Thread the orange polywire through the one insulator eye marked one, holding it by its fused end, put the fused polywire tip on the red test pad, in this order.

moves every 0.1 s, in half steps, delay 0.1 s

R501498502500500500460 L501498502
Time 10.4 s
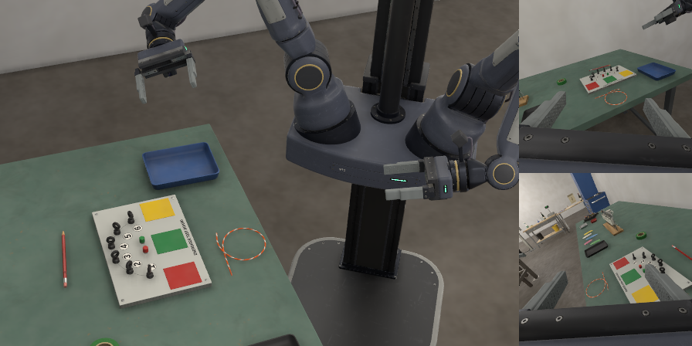C541 R454784651516523404406532492110e497714696 L570793587402518506510525596110e653719622

R499500488504500502460
R497506468509500506460
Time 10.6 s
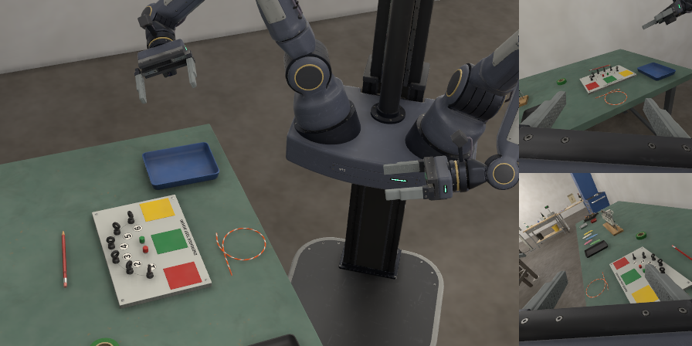C541 R454784650516525404406532492103e498713696 L570793587402518506510525596110e653719622

R493512441515500511460
R490516419523500515460
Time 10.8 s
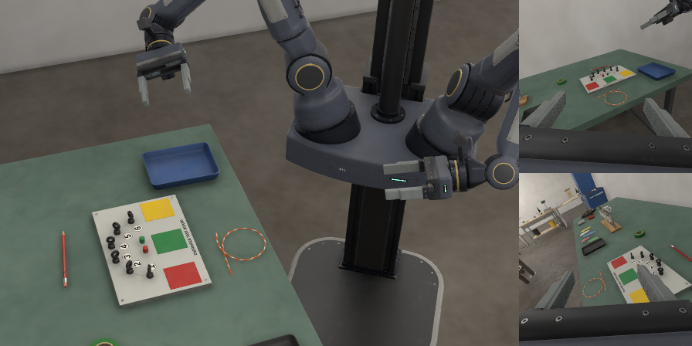C541 R453786644515530406404529494074e499713696 L570793587402518506510525596110e653719622

R488518406528500519460
R486520400529500521460
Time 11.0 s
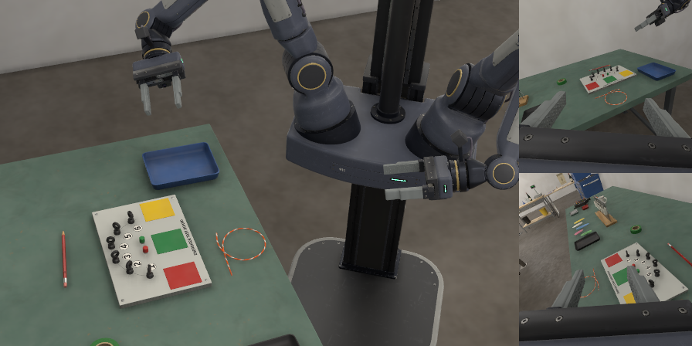C541 R451788634514541410403523496045e501712695 L570793587402518506510525596110e652719622

R490524395531500523471
R496528400532500521500
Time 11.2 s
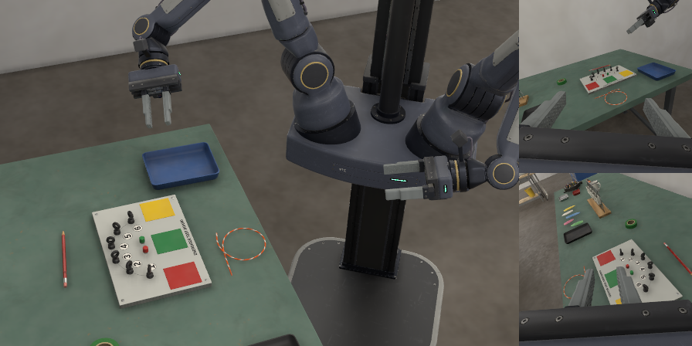C541 R450791622510551415401516497017e501712695 L570793587402518506510525596110e653719622

R503534400533498523500
R511540404533496523500
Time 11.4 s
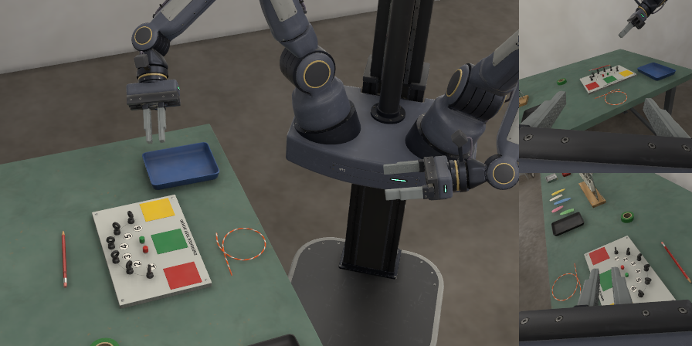C541 R450794611507562422400508498016e499713693 L570793587402518506510525596110e653719622

R523544411533496523500
R535550414534496525500
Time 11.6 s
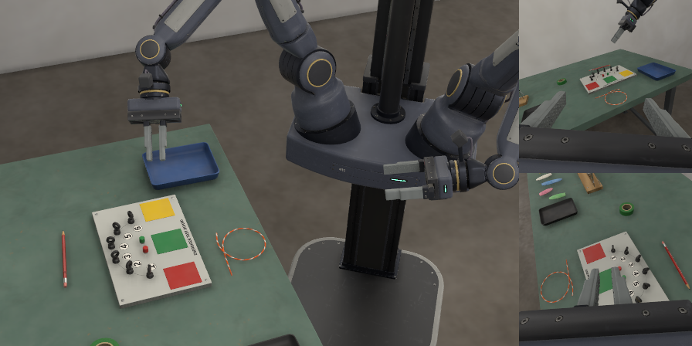C541 R452799601503572431400500496016e496714689 L570793587402518505510525596110e653719622

R547554425533494523500
R557558435531494523500
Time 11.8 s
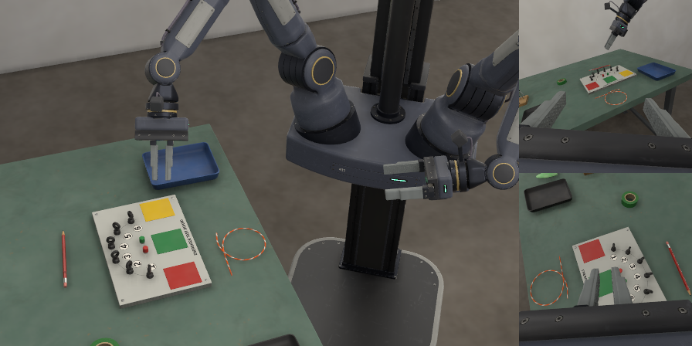C541 R456805593498580440400493494016e494715683 L570793587402518505510525596110e653719622

R568564450528492519500
R576564466524492517500
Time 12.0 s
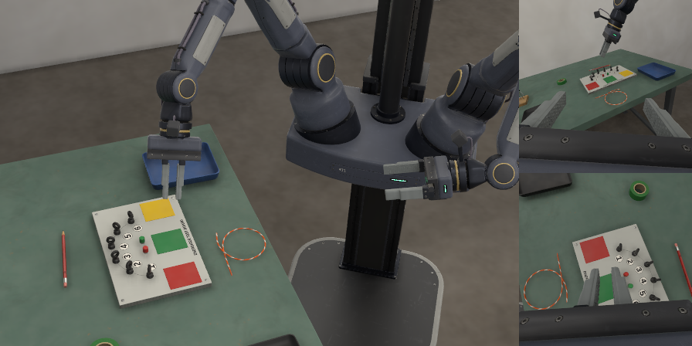C541 R463812587494586449401486489016e495716674 L570793587402518505510525596110e653719622

R581564480520492515500
R588564489518492512500
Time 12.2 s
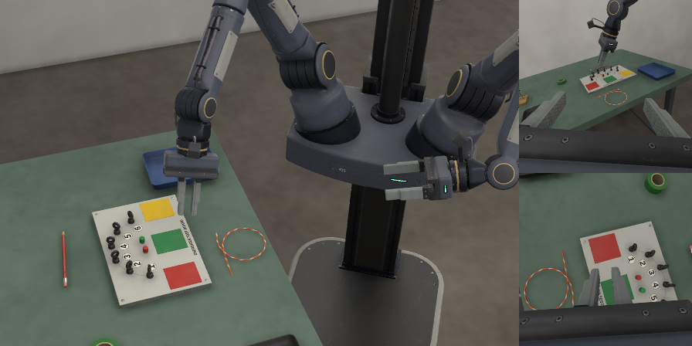C541 R472819584490589456403482485016e499716666 L570793587402518505510525596110e653719622

R587564495517492510500
R578556499514492510500
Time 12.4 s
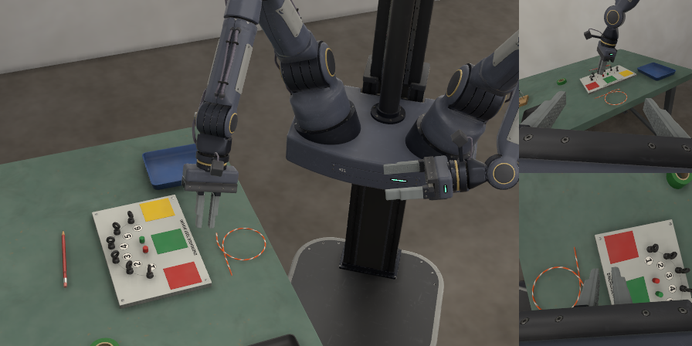C541 R481826583488591461404479481016e504717659 L570793587402518506510525596110e653719623

R563544502510494508500e557506442
R544530503505496504500e549504458
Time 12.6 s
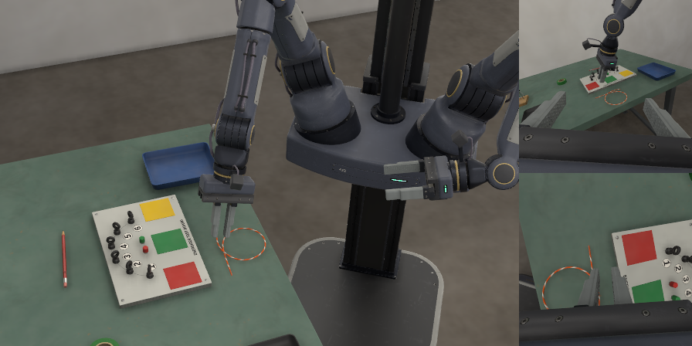C541 R488832583486593465405477477016e510717652 L570793587402518506510525596110e653719623

R521514502501498502500
hold
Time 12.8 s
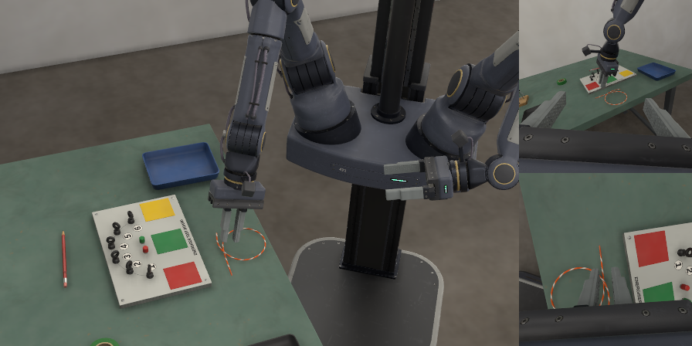C541 R491834583486593465406477476016e514717650 L571793587402518506510525596110e653719622

R501500502
hold
hold
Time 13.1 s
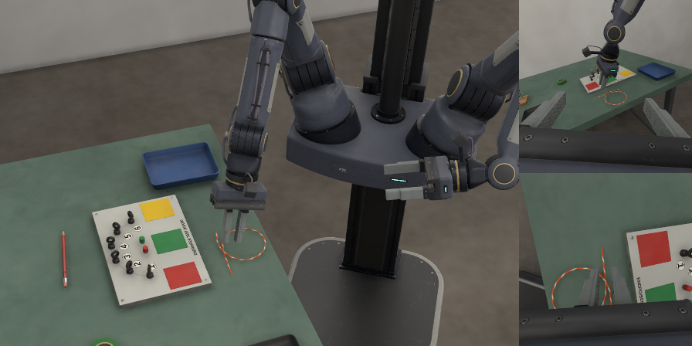C541 R491834583486593465406477476016e514717650 L570793587402518506510525596110e653719622

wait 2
R501496504
hold
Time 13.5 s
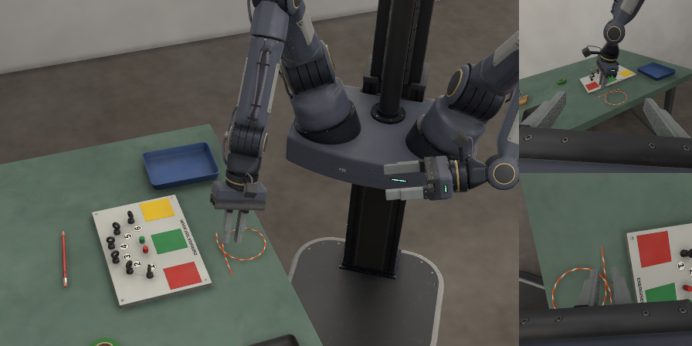C541 R491834583486593465406477476016e514717650 L570793587402518506510525596110e653719622

hold
hold
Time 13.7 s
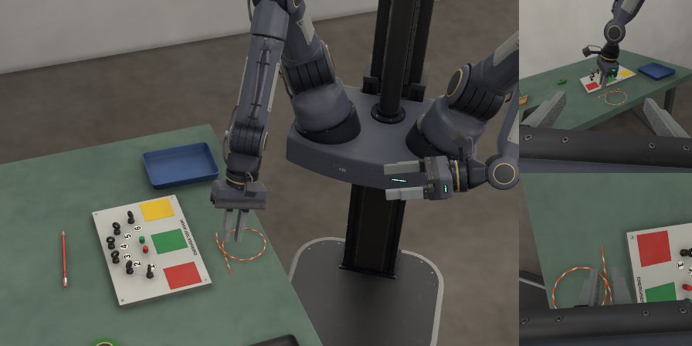C541 R491833583486593465406477476016e514717650 L570793587402518506510525596110e653719622

R498512497512500496500
R496526491526500492500
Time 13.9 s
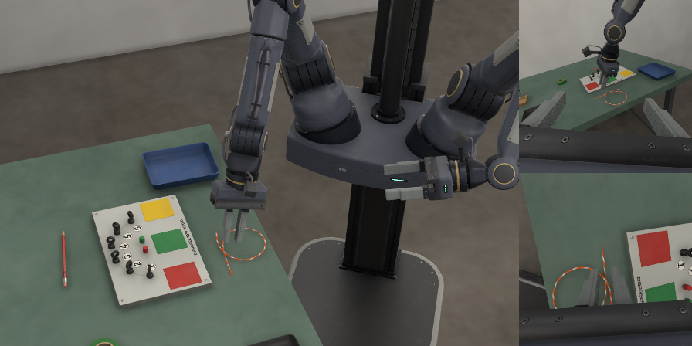C541 R491834583487594468405479476016e513718649 L571793587402518506510525596110e653719622

R494538487537500486500
R494542487542500483500 L501500502
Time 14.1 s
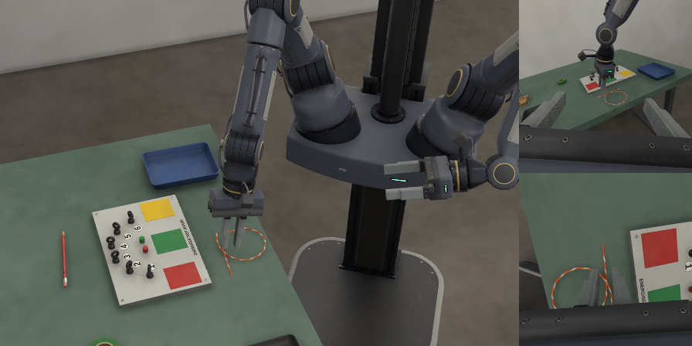C541 R490839581491598481405487474016e511723643 L570793587402518505510525596110e653719622

R496542491536500485500
R498538494522500489500
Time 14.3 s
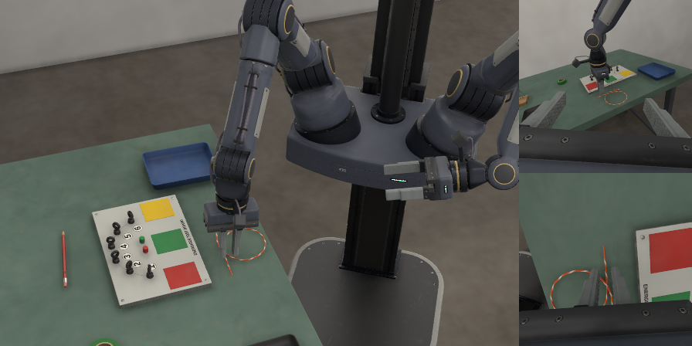C541 R490843580498600495404496472016e508729636 L570793587402518505510525596110e653719622

R502534499511500495500
R501528502503500498484
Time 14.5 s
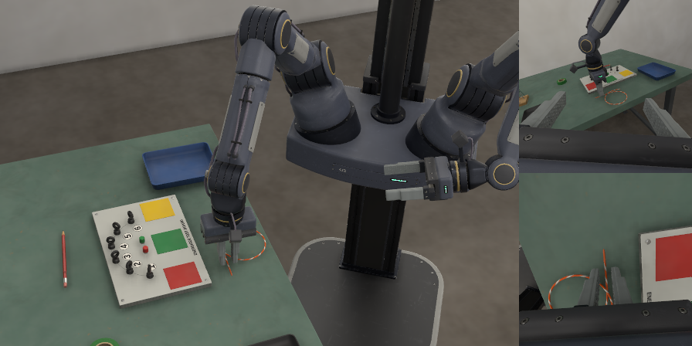C541 R490847580500600500404500472016e507733633 L571793587402518506510525596110e653719622

R501516502500500500500
R498506501
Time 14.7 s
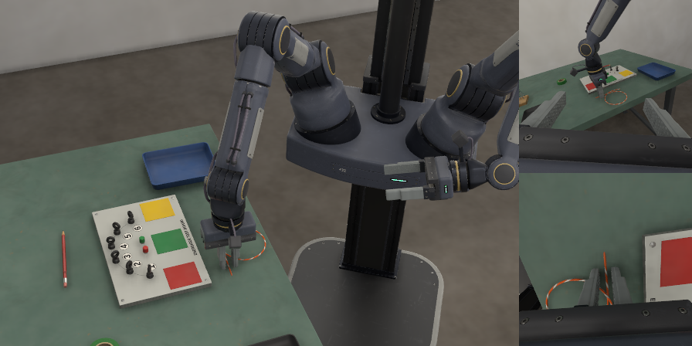C541 R490849580500600500404500472016e507734632 L571793587402518506510525596110e653719622

hold
hold
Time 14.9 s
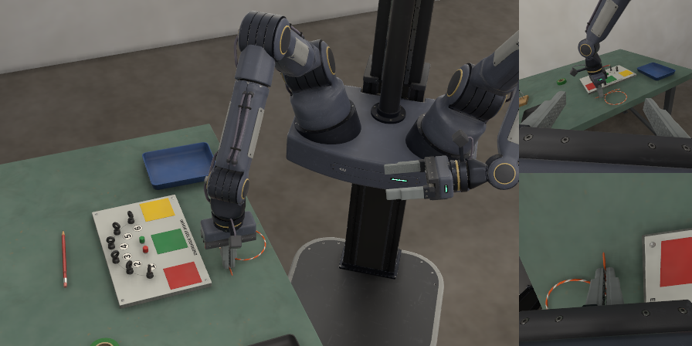C541 R490849579500600500404500472000e507734632 L571793587402518506510525596110e653719622

R500506503
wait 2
R492486503492496503500
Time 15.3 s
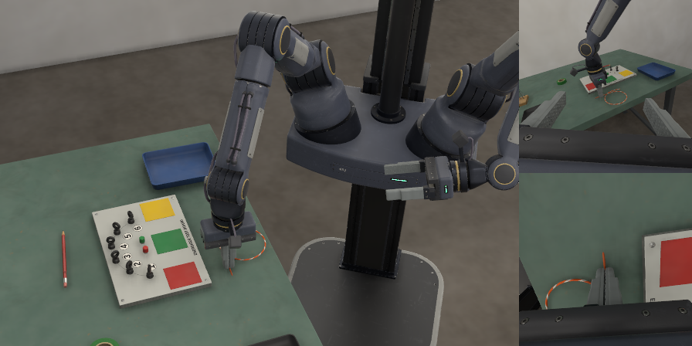C541 R490849579500600500404500472000e507734632 L571793587402518506510525596110e653719622

R482468503482492510500
R467450501474488516500
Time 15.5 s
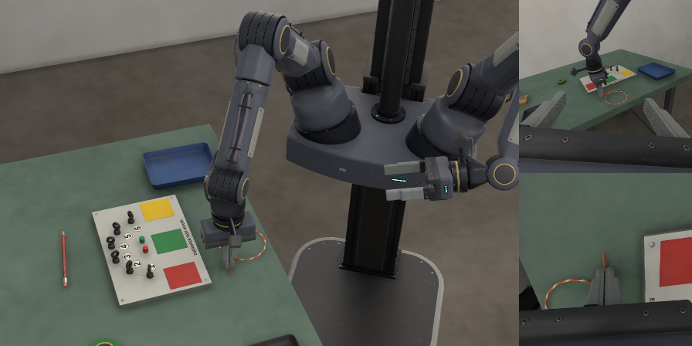C541 R488847579498600496405497470000e507731635 L571793587402518506510525596110e653719622

R454444501471482521500
R435446502471472528500
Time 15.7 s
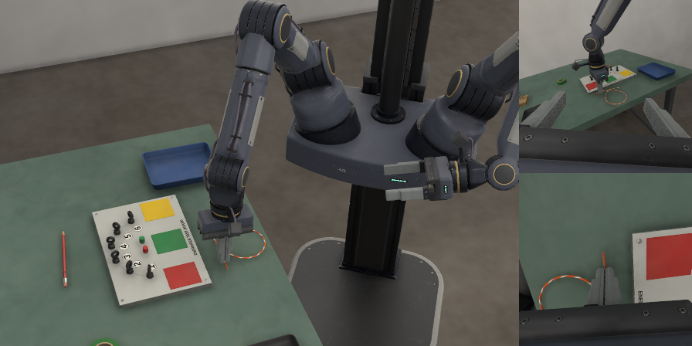C541 R484841579492599486407488466000e507726641 L571793587402518506510525596110e653719622

R423448498474464533500
R423460495487458534500
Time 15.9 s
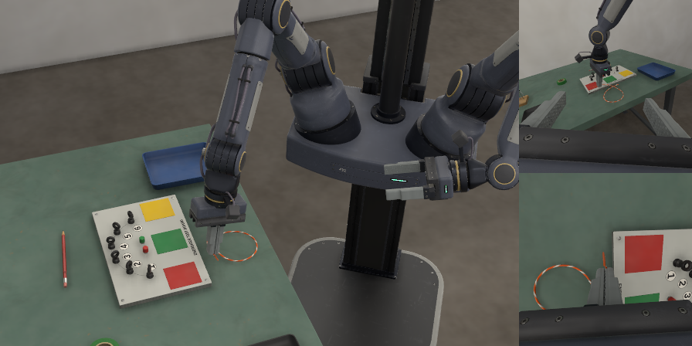C541 R477836579484595474413474458000e506722646 L571793587402518506510525596110e653719622

R428472492500454534500e480500514
R431482490511454534500
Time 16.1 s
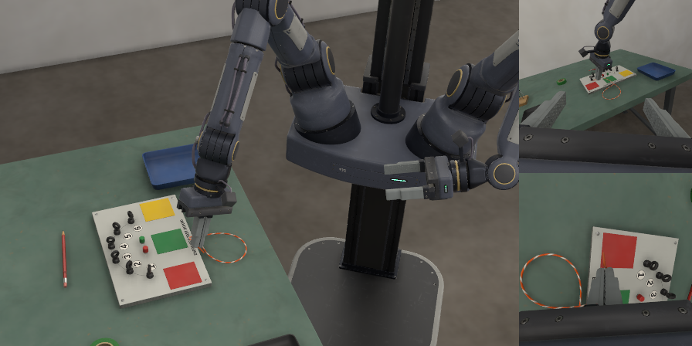C541 R469832579477592468425462445000e504722648 L571793587402518506510525596110e653719622

R436488489517456532500
R436492486522456531500
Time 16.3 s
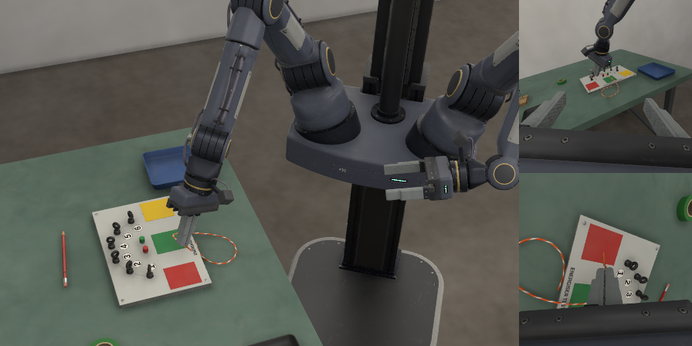C541 R461830577471590468441457432000e502724647 L571793587402518506510525596110e653719622

R432496484525456532500
R423500478526460530500
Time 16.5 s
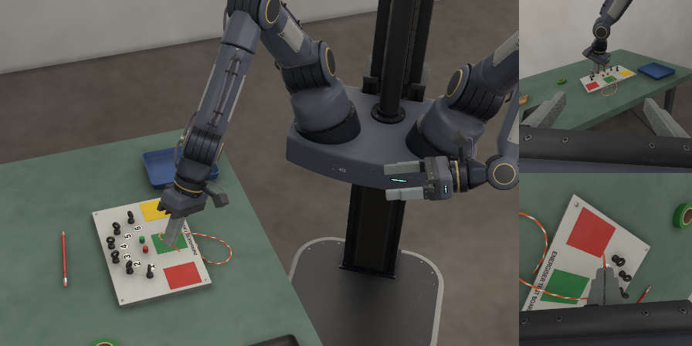C541 R454830575466589471459458420000e500726645 L571793587402518506510525596110e653719622

R422506476526468526500
R439514482519476521500
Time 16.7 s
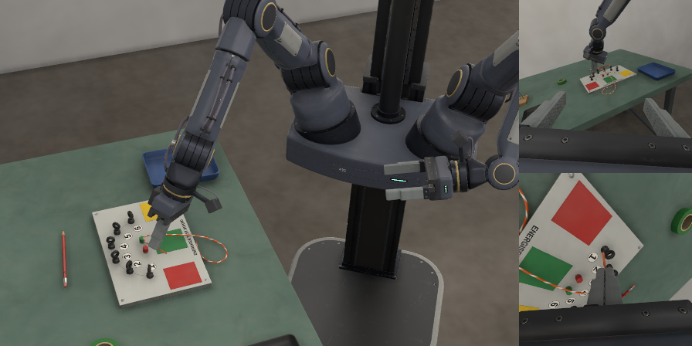C541 R446830573460588474475463411000e498731641 L571793587402518506510525596110e653719622

R460522489512482514500
R480526497506488508500
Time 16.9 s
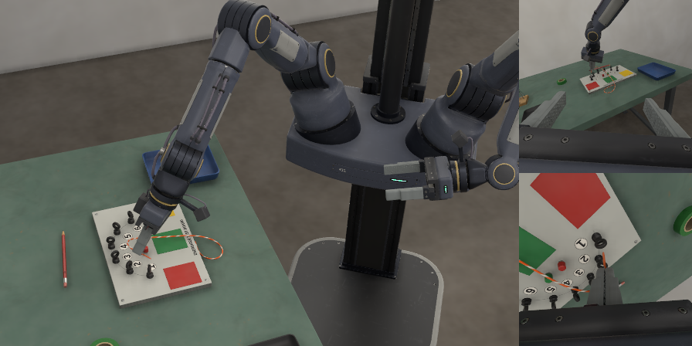C541 R440832571456587477485468407000e496734638 L570793587402518506510525596110e653719622

R496528501501494502500
R501516502
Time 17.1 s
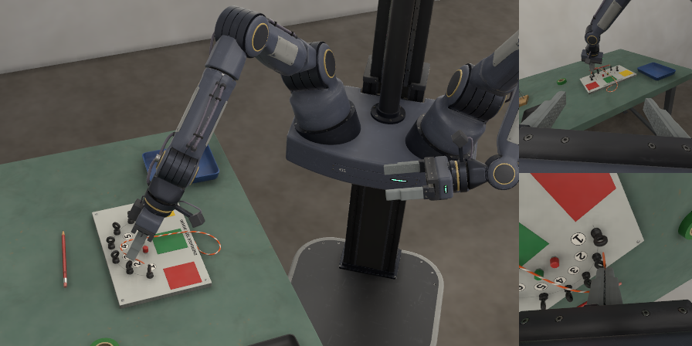C541 R438835571456587477489469405000e496736637 L570793587402518506510525596110e653719622

R501506502500498500500
hold
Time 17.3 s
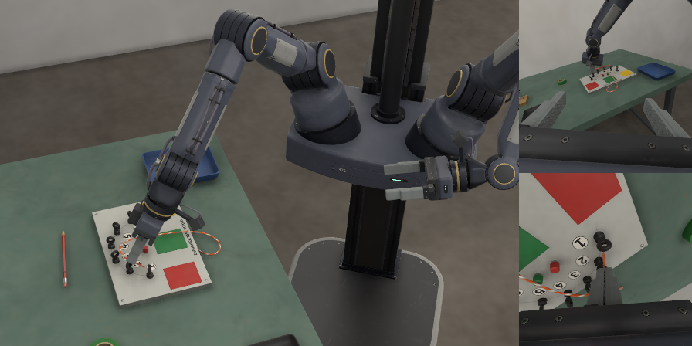C541 R438837571456587477490469405000e495736637 L570793587402518506510525596110e653719622

hold
hold
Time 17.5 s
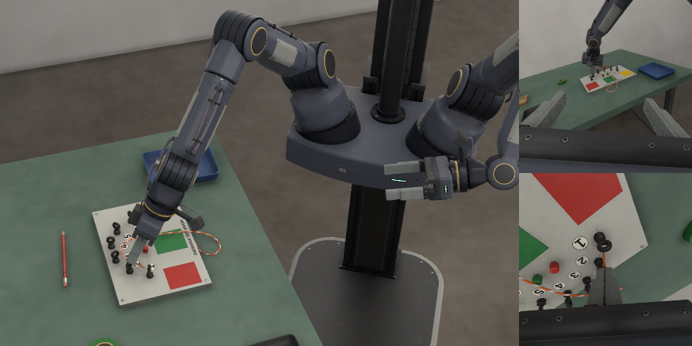C541 R438837571456587476490469405000e495736637 L571793587402518506510525596110e653719622

R507496500499502498500
R513494498498504497500
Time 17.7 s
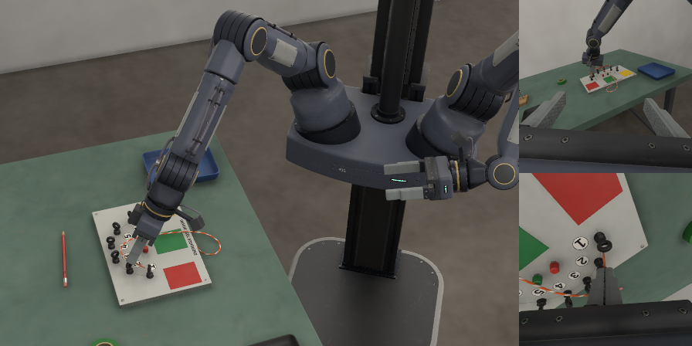C541 R438837571456587476490469405000e495736637 L571793587402518506510525596110e653719622

R519498496
R521506495
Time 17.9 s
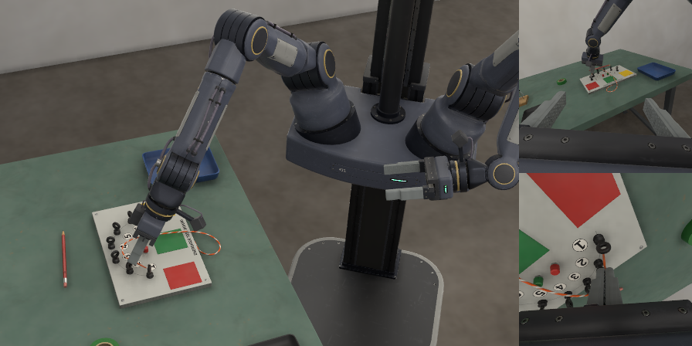C541 R440837570457587476488469406000e496736636 L570793587402518506510525596110e653719622

R522510497
R520508498498500501530
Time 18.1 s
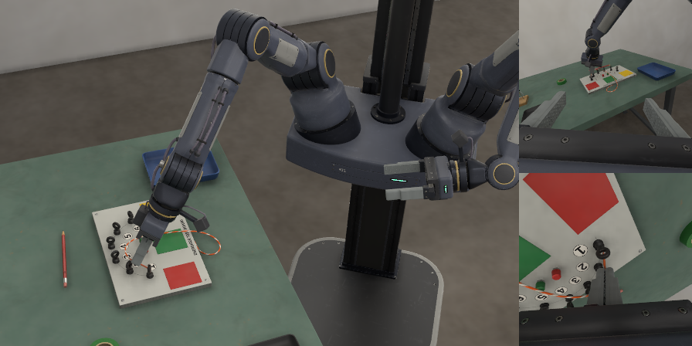C541 R442838569457587476488469406000e498736635 L571793587402518506510525596110e653719622

R513502498
hold
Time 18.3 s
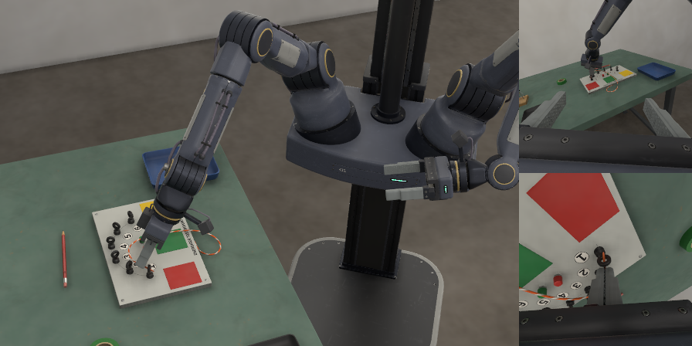C541 R444839569457587476488468406000e499736634 L571793587402518506510525596110e653719622

R501498502
hold
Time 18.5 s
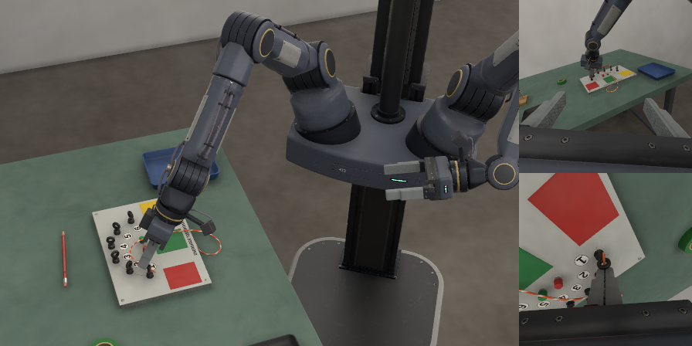C541 R444839569457587476488468406014e499736634 L571793587402518506510525596110e653719622

hold
hold
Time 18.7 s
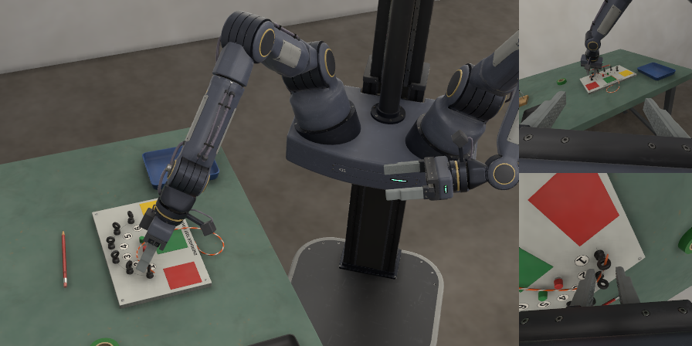C541 R444839569457587476488468406030e499736634 L571793587402518506510525596110e653719622

hold
R512504499491500491500
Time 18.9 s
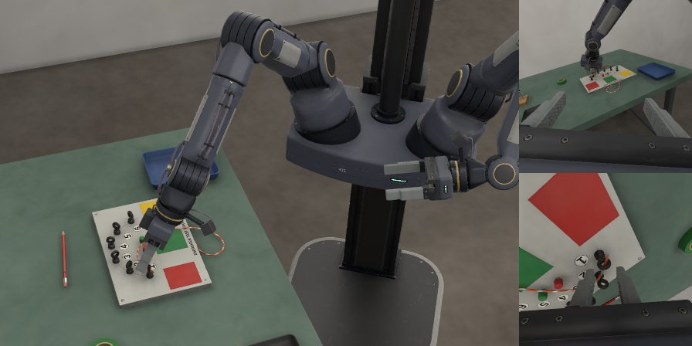C541 R444839569457587476488468406030e499736634 L571793587402518506510525596110e653719622

R521508495483500483500
R527510490476500476500
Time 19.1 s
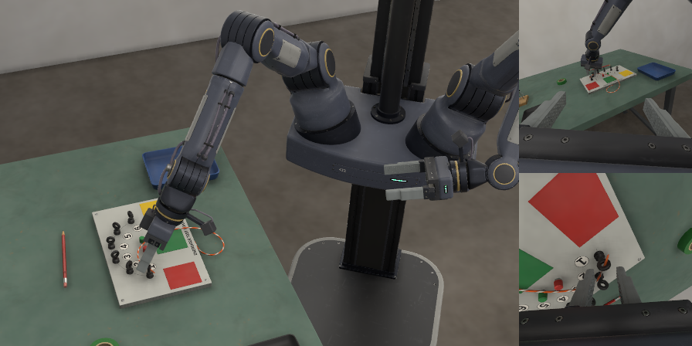C541 R446840568460587472487465407030e496735637 L571793587402518506510525596110e653719622

R531508488472500474500
R525504490474500477500
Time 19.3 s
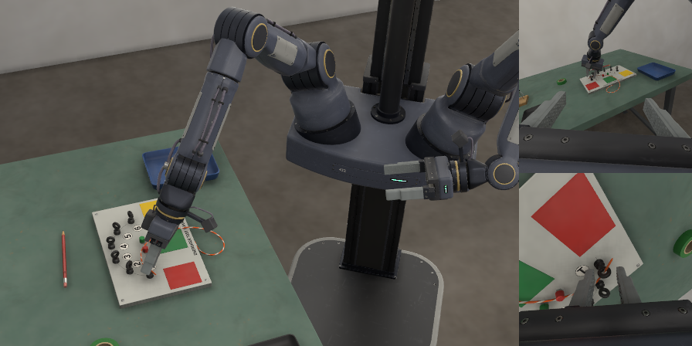C541 R449841567468588464483457411030e491735641 L571793587402518506510525596110e653719622

R516500491481498484470
hold
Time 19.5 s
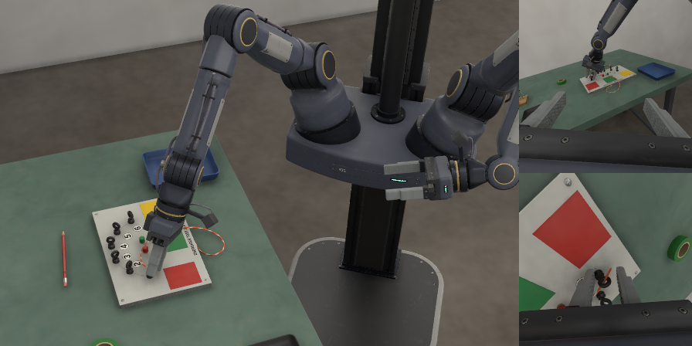C541 R451841566475586456480451415030e487736644 L571793587402518506510525596110e653719622

hold
hold
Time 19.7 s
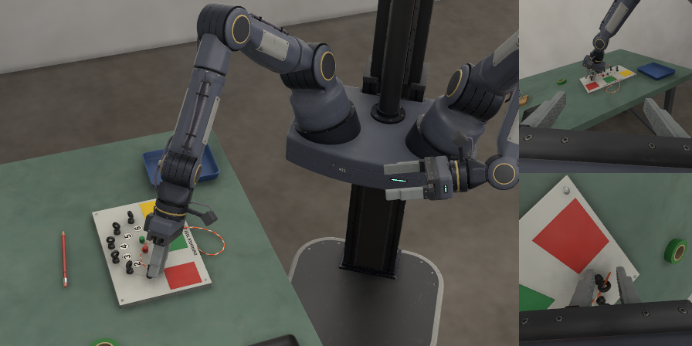C541 R451841565477586454479450416026e486736645 L570793587402518506510525596110e653719622

hold
hold
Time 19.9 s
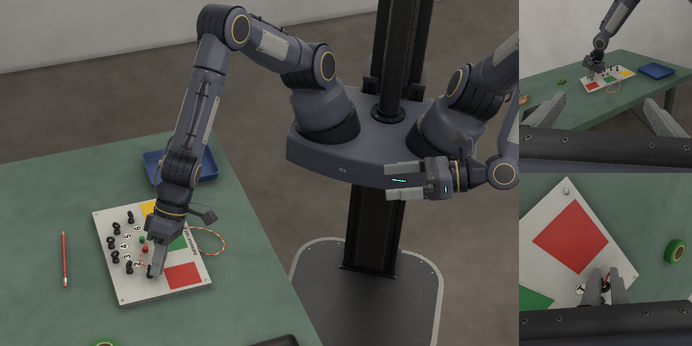C541 R451842566477586454479450416002e486736645 L571793587402518506510525596110e653719622

hold
hold
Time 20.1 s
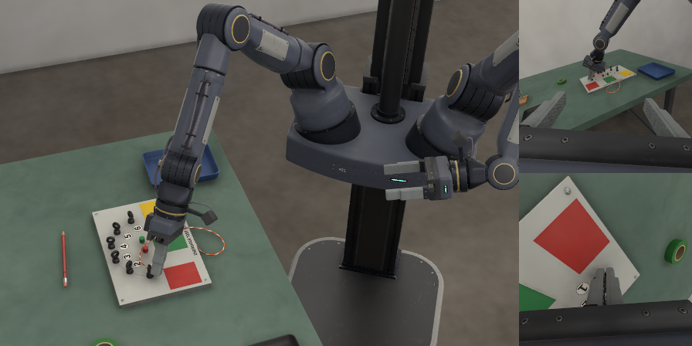C541 R451842566477586454479450416001e486736645 L570793587402518506510525596110e653719622

R518492490
R537490479502498503500
